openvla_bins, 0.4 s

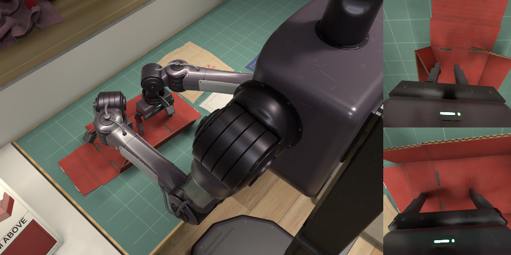R -120 -18 1230, -4 60 80, -74 51 -43, 110. L -217 66 1126, -3 61 79, -67 -60 44, 35. Base. Camera 979, 3 -61 -79

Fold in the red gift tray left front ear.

128 128 128 128 128 128 255 117 136 121 128 128 128 81 128 128 128
